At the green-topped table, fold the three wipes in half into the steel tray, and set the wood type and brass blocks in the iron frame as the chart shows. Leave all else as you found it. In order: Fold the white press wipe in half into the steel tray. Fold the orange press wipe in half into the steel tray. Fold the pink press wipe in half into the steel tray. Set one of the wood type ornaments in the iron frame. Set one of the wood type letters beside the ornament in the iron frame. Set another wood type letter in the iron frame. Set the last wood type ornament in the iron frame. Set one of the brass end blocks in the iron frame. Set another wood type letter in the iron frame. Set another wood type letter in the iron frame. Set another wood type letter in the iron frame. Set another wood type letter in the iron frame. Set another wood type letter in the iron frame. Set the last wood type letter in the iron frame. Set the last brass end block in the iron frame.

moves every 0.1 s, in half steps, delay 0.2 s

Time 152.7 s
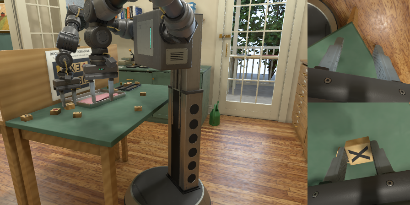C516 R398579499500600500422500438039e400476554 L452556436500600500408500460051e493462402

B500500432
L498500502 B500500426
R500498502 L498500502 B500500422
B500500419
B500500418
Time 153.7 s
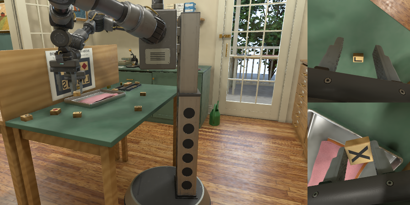C516 R387579566500600500401500484039e417476614 L403556485500600500401500510051e421462436

L502500498 B500500458
B500500470
R499500496 L501500496 B500500483
L501500496
hold
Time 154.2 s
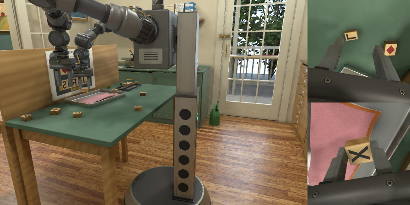C516 R391579587500600500400500500039e427476627 L394556504500600500403500526051e407462450

hold
hold
hold
R505500509500492500500
R508500517500484500500
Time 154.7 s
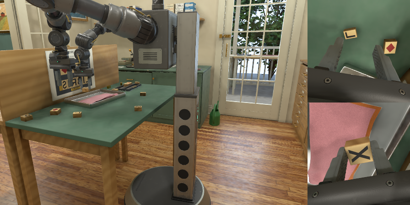C516 R391579587500600500400500500039e427476626 L394556504500600500403500526051e407462450

R514498530500472500500
R517498538500464500500
R520500544500460500500
R520500544500460500497e508496547
R520500544500458500497e509500549
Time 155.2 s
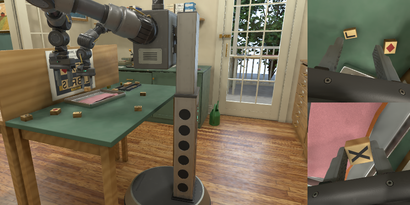C516 R393579592500600500401500484039e427474631 L394556504500600500403500526051e407462450

R520500546500458500497e510494545
R522500543500458498497e512492545
R522498543500460498497e512500547
R520500544500458500497
R520500544500460500500
